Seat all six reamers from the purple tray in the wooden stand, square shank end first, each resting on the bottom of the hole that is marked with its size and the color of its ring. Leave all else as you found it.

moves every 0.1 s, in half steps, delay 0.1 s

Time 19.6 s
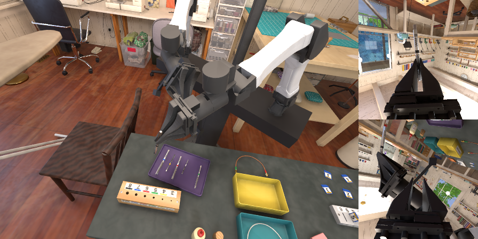C546 R511584341541526413579538548022 L488587307419529449556513418007

L440614425495510460500
L451608435496508467500
L461594446497506474500
L469580459
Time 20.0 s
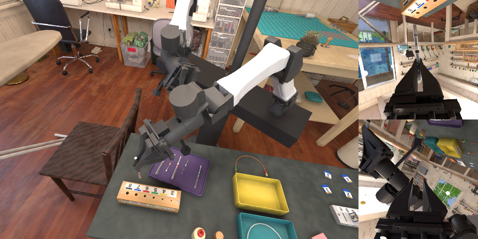C546 R511584341541526413579538548022 L478600296422538450555502416007

L472564467499504488500
L474548470
L477536474498502499500
L483526479
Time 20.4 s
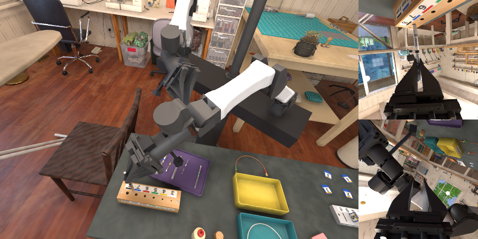C546 R511584341541526413579538548022 L472606292422539450554500416007

L492520485500500500500
L497514488
hold
hold
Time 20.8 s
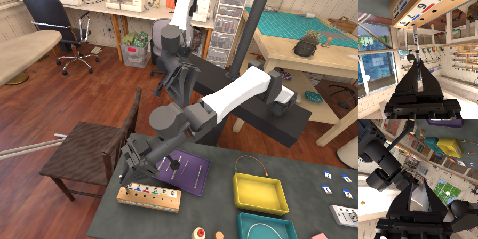C546 R511584341541526413579538548022 L471606291422538450554500416007

hold
L502518492
hold
hold
L496506503502504501500
